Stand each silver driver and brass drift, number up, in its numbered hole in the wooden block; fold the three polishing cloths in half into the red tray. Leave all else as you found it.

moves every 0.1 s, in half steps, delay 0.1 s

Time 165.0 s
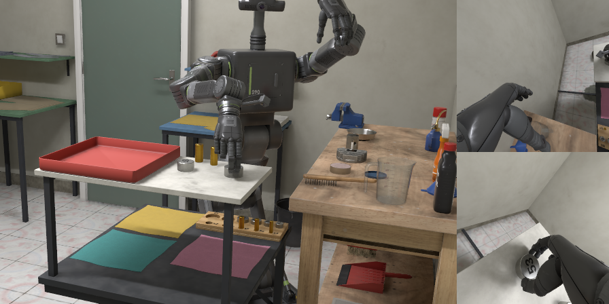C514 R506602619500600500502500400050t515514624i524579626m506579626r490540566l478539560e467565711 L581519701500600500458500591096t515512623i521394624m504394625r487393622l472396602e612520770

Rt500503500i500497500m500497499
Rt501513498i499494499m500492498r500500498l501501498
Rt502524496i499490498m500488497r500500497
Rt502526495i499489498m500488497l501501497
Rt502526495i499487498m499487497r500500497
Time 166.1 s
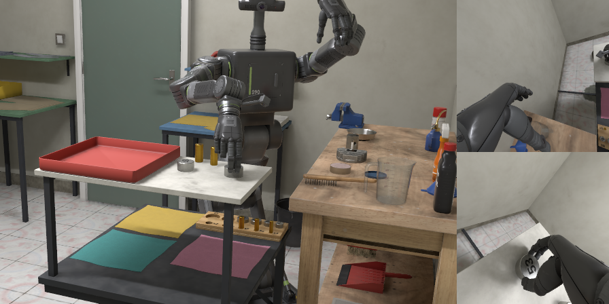C514 R506602619500600500502500400045t515516624i525576626m505576625r490540560l479540554e467565711 L581519701500600500458500591096t515512623i521394624m504394625r487393622l472396602e612520770

R502466504
R500448504t502526494r500501498l500501498
R500434509
R501424515500502500500
R501424529500504500500i498487497r499501499
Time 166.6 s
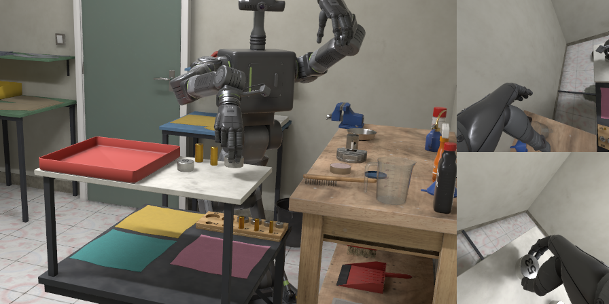C514 R506593619500600500502500400045t515516624i525577626m505576625r490542557l478542552e467560711 L581519701500600500458500591096t515512623i521394624m504394625r487393622l472396602e612520770

R501446554500510500500e468498508
R500470577500514500500
R499488593500518500500
R500490599500518500500
R502496603500518500500
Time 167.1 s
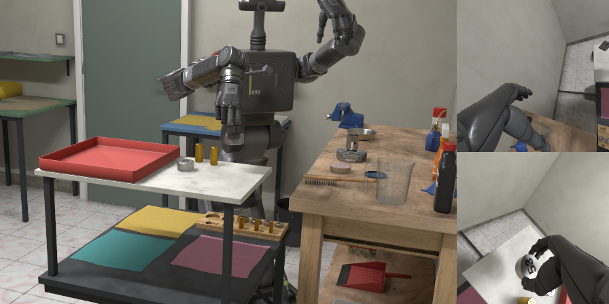C514 R506581633500600499493500400045t515516624i524577625m505576625r489542556l478542551e457560713 L581519701500600501458500591096t515512623i521394624m504394625r487393622l472396602e611520770

R504496602503518501500
R503500600503518501500
R502506598502516499500
R502518598502512499500
R503526596503510501500e472504515
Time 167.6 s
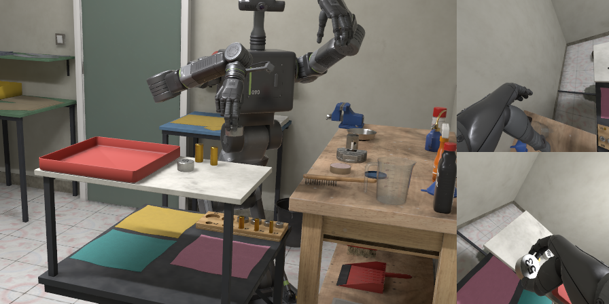C514 R506582659500600499477499403045t515516624i524577625m505576625r489542556l478542551e446562718 L581519701500600501458500591096t515512623i521394624m504394625r487393622l472396602e611520770

R500534590503510501500e470492516
R496542583502510499500e473492517
R490558568502510499500e475508517
R485572553503512501500
R480582540503514501500
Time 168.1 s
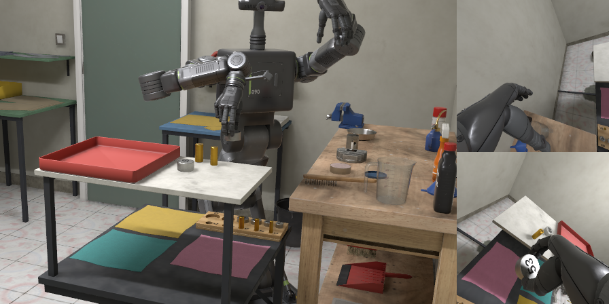C514 R505592680500600499468499405045t515516624i524577625m505576625r489542556l478542551e438563722 L581519701500600500458500591096t515512623i521394624m504394625r487393622l472396602e612520770

R477584534500514500500
R476586533500514500500
R477586534500514500500
R477586534500514500500
R480584535500514500500
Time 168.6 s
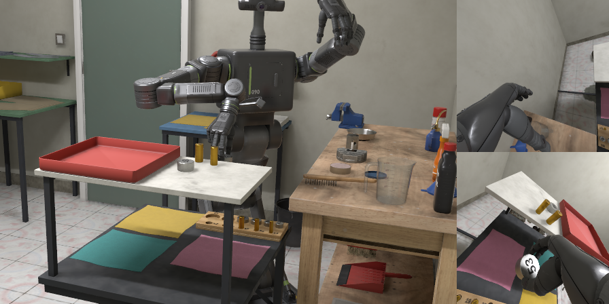C514 R499615689500600500456500410045t515516624i524577625m505576625r489542556l478542551e432570727 L581519701500600500458500591096t515512623i521394624m504394625r487393622l472396602e611520770

R481582541500514500500
R485578549500512500500
R489574557500512500500
R493570565500512500500
R493570569500510500500
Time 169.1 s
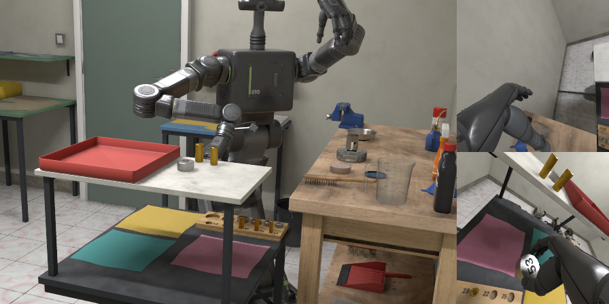C514 R494637700500600500446500416045t515516624i524577625m505576625r489542556l478542551e430578731 L581519701500600500458500591096t515512623i521394624m504394625r487393622l472396602e612520770

R493568569500510500500
R493568569501510502500
R495568568501510502500
R495568568502510499500e513538511
R495566568502508499500t501525495i498487498m501487497r500501500e517528502
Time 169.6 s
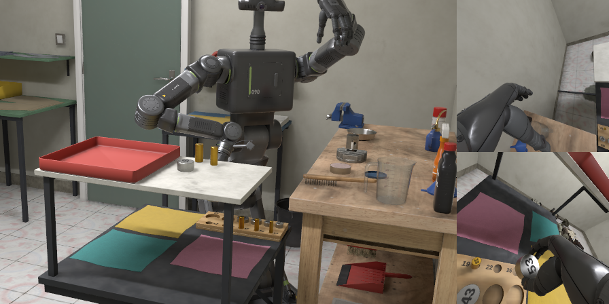C514 R492656718500600500438500422045t515516624i524577625m505576625r489542556l478542551e433589734 L581519701500600500458500591096t515512623i521394624m504394625r487393622l472396602e611520770

R495558559500504500500e523516492
R498550548e527510486
R500538530e524504485
R500530513e519502485
R500514504e511498490
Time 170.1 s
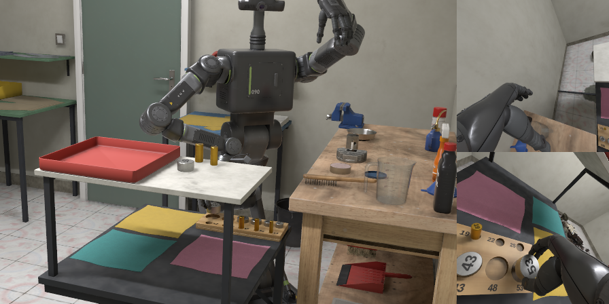C514 R491672731500600500435500424045t514516624i524576625m506576626r490543556l478542551e438594733 L581519701500600500458500591096t515512623i521394624m504394625r487393622l472396602e611520770

R499502503
hold
hold
R501500502
R501504502e506496495
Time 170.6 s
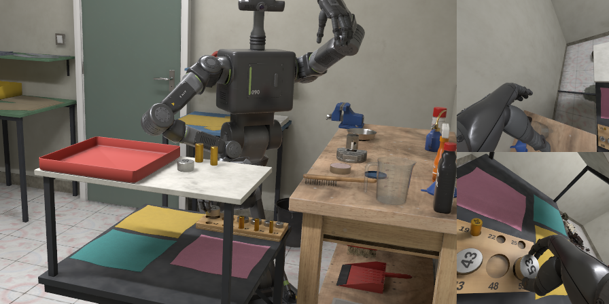C514 R490674732500600500435500424045t514516624i524576625m506576626r490543556l478542551e440593731 L581519701500600500458500591096t515512623i521394624m504394625r487393622l472396602e611520770

R501506502e511494490
R500504500e509494491
Re504496495
R501498502t503526494
hold
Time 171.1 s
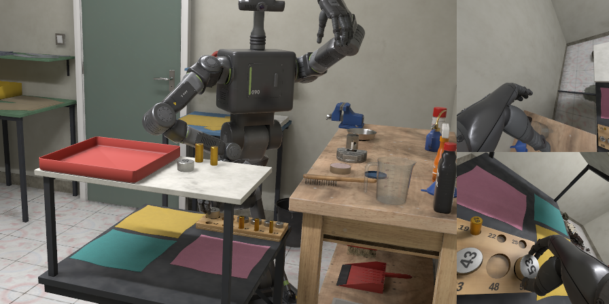C514 R490676731500600500435500424045t514516624i524576625m506576626r490543556l478542551e442592730 L581519701500600500458500591096t515512623i521394624m504394625r487393622l472396602e611520770

hold
R501498502
R501500502
hold
R502502504
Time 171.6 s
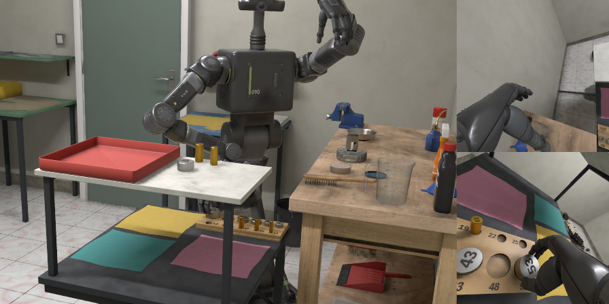C514 R490676731500600500435500424045t515516624i524576625m506576626r490543556l478542551e442593730 L581519701500600500458500591096t515512623i521394624m504394625r487393622l472396602e611520770

R502502504
R501502502
R501502502
R501502502
R501502502
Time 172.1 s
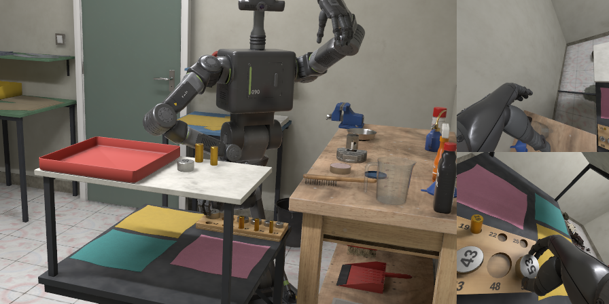C514 R490677731500600500435500424045t515516624i524576625m506577626r490543556l478542551e442593730 L581519701500600500458500591096t515512623i521394624m504394625r487393622l472396602e611520770

R501502502
hold
hold
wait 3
R500498500
hold
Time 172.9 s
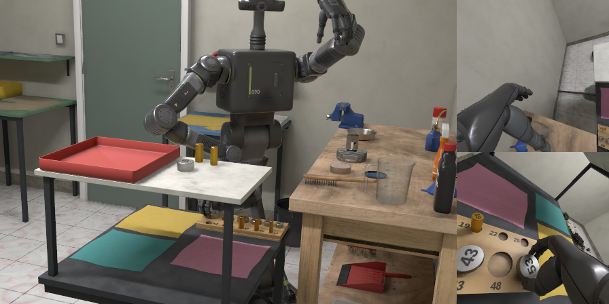C514 R491678732500600500435500424045t515516624i524576625m506577626r490543556l478542551e442594730 L581519701500600500458500591096t515512623i521394624m504394625r487393622l472396602e611520770

hold
R501496502
hold
Rt502519496i498490498m501490497
Rt501507499i499497499m500497499
Rt500499500i500501500m500501500
Rt500499500i500502500
Rt500499500i500502500m500502500
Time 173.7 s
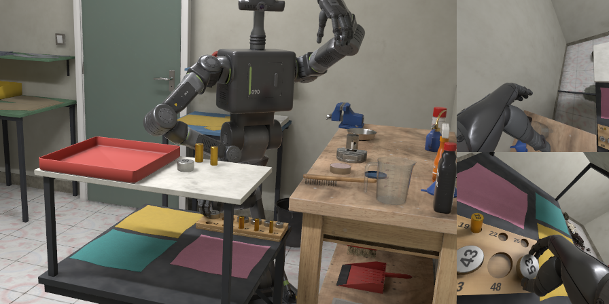C514 R490678731500600500435500424048t515515624i524577625m506577626r490543556l478542551e442594730 L581519701500600500458500591096t515512623i521394624m504394625r487393622l472396602e611520770

Rt500498500i500502500m500502500
Rt500495500i500505500m500506500r500499501l500499501
Rt500495500i500505500m500506500r500500503l500500503
Rm500504500r500499504l500499504
Rt500499500r501497505
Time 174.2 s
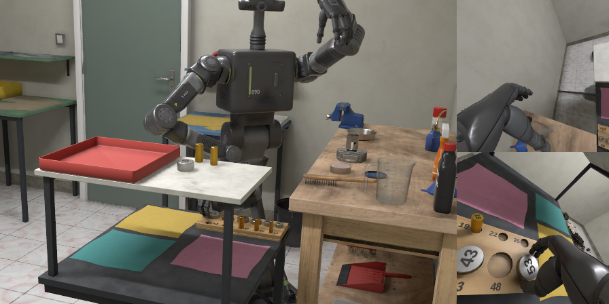C514 R490678731500600500435500424058t515510624i524583625m506583626r490542557l478541552e442593730 L581519701500600500458500591096t515512623i521394624m504394625r487393622l472396602e611520770

Rr500498506l501498505
Rl501498503
Rr500501503l501499503
Rr500500502
Rl500500502
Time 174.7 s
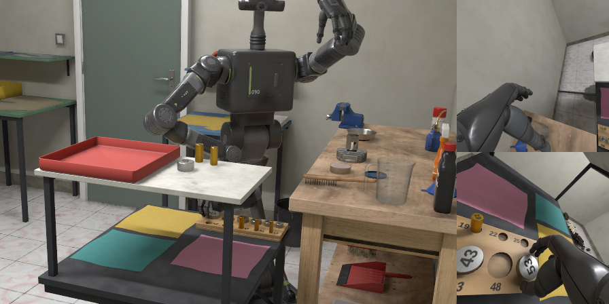C514 R490678731500600500435500424060t515509624i524584625m506584626r490540565l479539559e442593730 L581519701500600500458500591096t515512623i521394624m504394625r487393622l472396602e611520770

R501496502l500500501
R501484502
R501470502
R500454500
R500442496
R501434479
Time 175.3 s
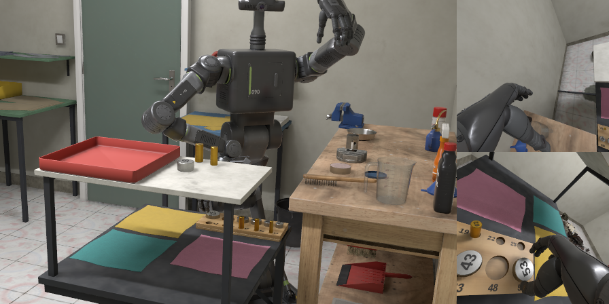C514 R490673731500600500435500424060t515509624i524584625m506584626r490540566l478539560e441591730 L581519701500600500458500591096t515512623i521394624m504394625r487393622l472396602e611520770

R500430462
R500432444500498500500
R502436436500496500500
R502434436500492500500
R503430437498488501500
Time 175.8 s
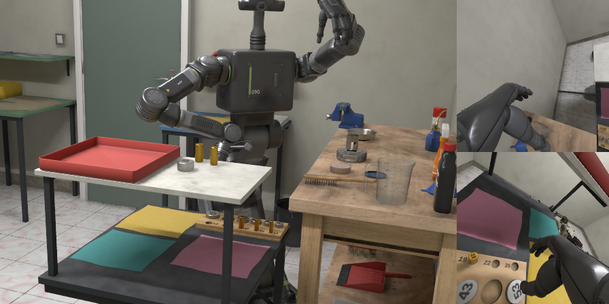C514 R490656720500600500436500423060t515509624i524584625m506584626r490540566l478539560e435580728 L581519701500600500458500591096t515512623i521394624m504394625r487393622l472396602e611520770

R505426441498486501500
R504426444500486500500
R505424445500486500500
R507422444498484501500
R509422448498484501500
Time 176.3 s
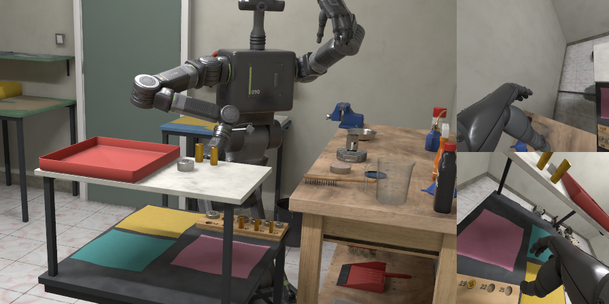C514 R492635702500600500447500415060t515509624i524584625m506584626r490540566l478539560e430568729 L581519701500600500458500591096t515512623i521394624m504394625r487393622l472396602e611520770

R512420453500486500500
R515416460500486500500
R521412467498486501500
R523412470498486501500
R524412472500486500500e509466491 Le497500499
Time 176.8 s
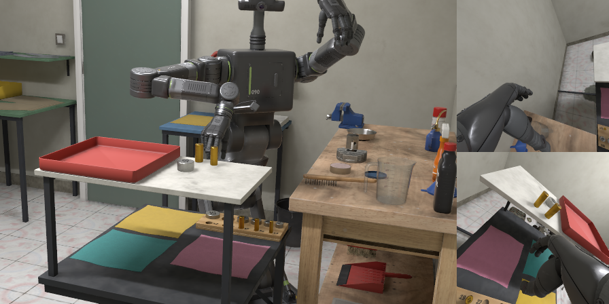C514 R495614690500600500459500409060t515509624i524584625m506584626r490540566l478539560e428561729 L581519701500600500458500591096t515512623i521394624m504394625r487393622l472396602e612520770

R521412471500488500500
R521412471500488500500
R514418466500488500500
R501428459499488498500
R484442448499492498500
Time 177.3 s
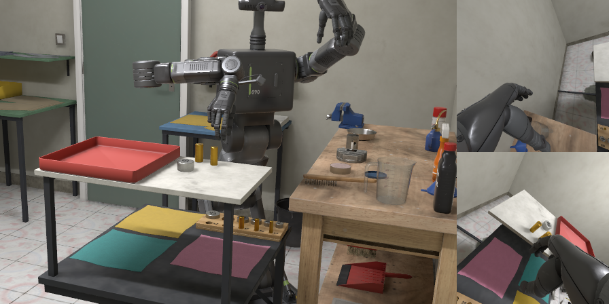C514 R500592681500600500470500405060t515509624i524584625m506584626r490540566l478539560e432553726 L581519701500600500458500591096t515512623i521394624m504394625r487393622l472396602e611520770

R469454437498496501500
R460464428498496501500
R458470425
R456478424
R456488424498498501500
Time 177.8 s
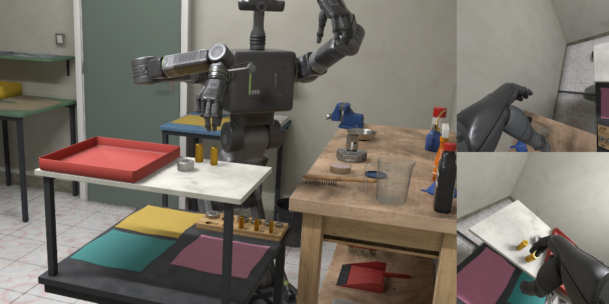C514 R492583665500600501474501403060t515509624i524584625m506584626r490540566l478539560e431550727 L581519701500600500458500591096t515512623i521394624m504394625r487393622l472396602e611520770

R456496424
R455500422498498501500
R457502421
R457504423497498499500
R461512430
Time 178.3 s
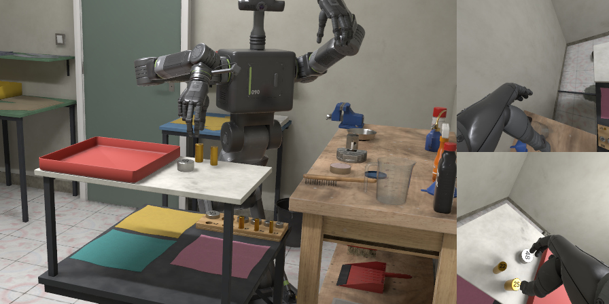C514 R479582641500600501476501403060t515509624i524584625m506584626r490540566l478539560e434550725 L581519701500600500458500591096t515512623i521394624m504394625r487393622l472396602e612520770

R465522442498498501500
R477534460
R489542479
R497542495
R501532502
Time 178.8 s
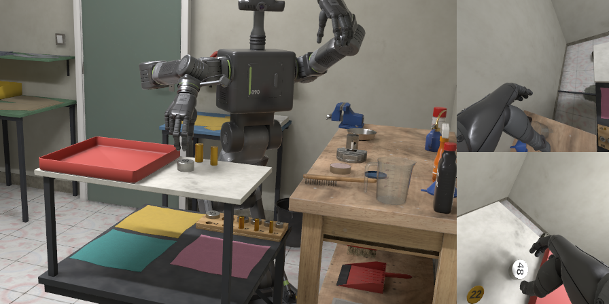C514 R472591629500600500477500403060t515509624i524584625m506584626r490540566l478539560e439553721 L581519701500600500458500591096t515512623i521394624m504394625r487393622l472396602e612520770

R500516504
R502504504
hold
hold
hold
R502496504
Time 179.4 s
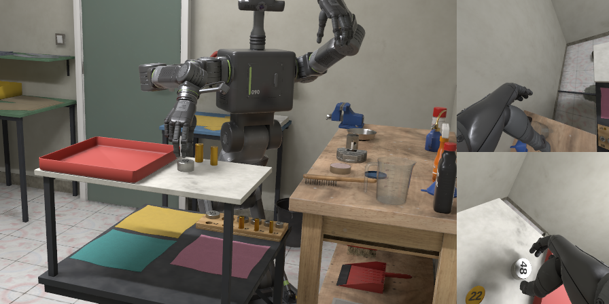C514 R472594629500600500477500403060t515509624i524584625m506584626r490540566l478539560e438554722 L581519701500600500458500591096t515512623i521394624m504394625r487393622l472396602e612520770

hold
R503494505
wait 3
R501504502t500501500
R501514502
R502524504
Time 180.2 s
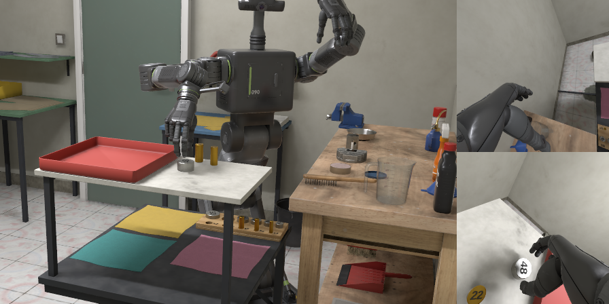C514 R472594629500600500477500403060t515509624i524584625m506584626r490540566l478539560e438555722 L581519701500600500458500591096t515512623i521394624m504394625r487393622l472396602e612520770

R504528503
R503524501
R501518502
hold
R502500504
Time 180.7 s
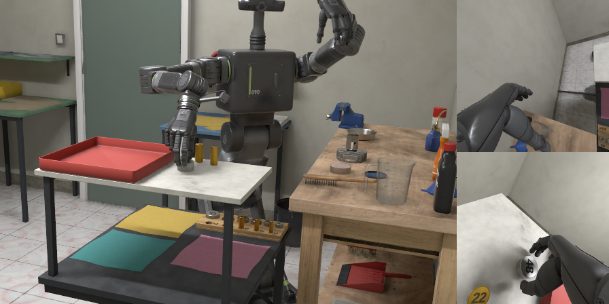C514 R473601629500600500477500403060t515510624i524584625m506584626r490540566l478539560e438557722 L581519701500600500458500591096t515512623i521394624m504394625r487393622l472396602e612520770

hold
Rt500505500i500495500m500495500
hold
Rt500505500i500495500m500495500
Rt500504500i500495500m500494500
Rt500504500i500495500m500494500
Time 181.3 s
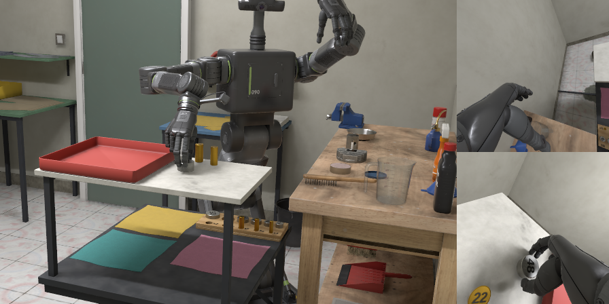C514 R473602629500600500477500403051t515514624i524580625m506580626r490540566l478539560e438557722 L581519701500600500458500591096t515512623i521394624m504394625r487393622l472396602e612520770

Rt500504500i500495500m500494500
Rt500499500i500495500m500499499
Rt500505500i499498500m500497499
Rt501514498i499495499m500494498r500500498l501500498
Rt502524495i499492498m500490497r500500497
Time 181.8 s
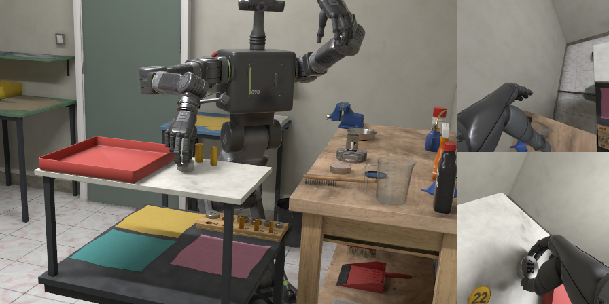C514 R473602629500600500477500403044t515515625i524574626m506575625r490540566l478539560e438557722 L581519701500600500458500591096t515512623i521394624m504394625r487393622l472396602e612520770

Rt502524495i499490498m500489497l501500497
Rt502524495i499488498m500487497r500500497
Ri499487498r500500497l501500497
hold
Rt501524494r500500497l500500498
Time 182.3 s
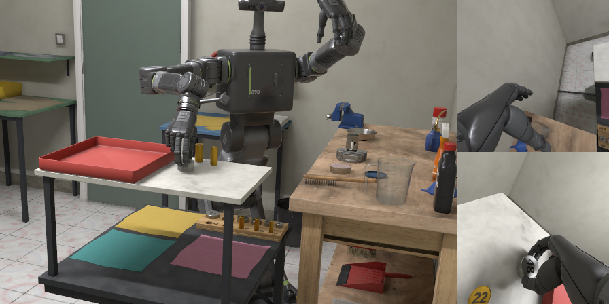C514 R473602629500600500477500403041t515518625i524574625m507573625r490540561l479539555e438557722 L581519701500600500458500591096t515512623i521394624m504394625r487393622l472396602e612520770

R501488502l500500498
R501476502e503486496
R502458504t502524494m499488496r500501498l500501498
R503442505
R505428509
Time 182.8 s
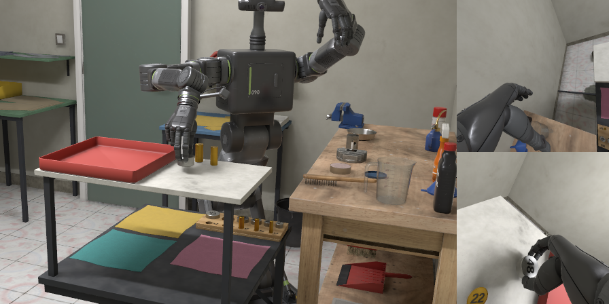C514 R473598629500600500477500403041t515518624i525574626m507574626r490540559l479539553e438555722 L581519701500600501458500591096t515512623i521394624m504394625r487393622l472396602e612520770

R507420514r500501499l500501499
R514430531
R525452552
R533474571r499501499l500501499
R539486583
